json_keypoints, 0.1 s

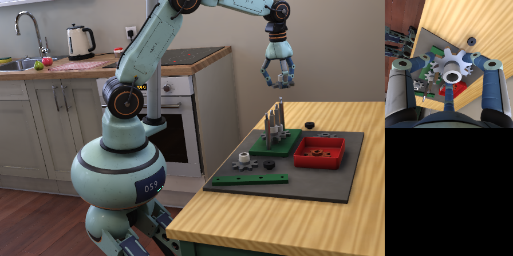R 299 458 194, 0 1 -100, 97 23 0, 60, tips 0 -40 147, 32 19 146, -32 19 146. Base. Camera 1054 -973 587, -61 73 -31, 79 60 -12
{"arm": {"points": [298.9, 456.8, 313.9, 260.4, 448.4, 193.7, 338.1, 466.7, 194.1], "thumb": [0.0, -39.7, 146.6], "index": [31.6, 19.5, 145.9], "middle": [-31.6, 19.2, 146.1]}, "base": [0.0, 0.0, 0.000]}

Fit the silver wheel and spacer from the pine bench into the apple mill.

{"arm": {"points": [312.9, 410.9, 323.0, 281.4, 403.6, 203.0, 344.9, 418.5, 203.1], "thumb": [0.0, -26.0, 143.4], "index": [24.6, 8.5, 142.9], "middle": [-25.6, 9.2, 143.1]}}
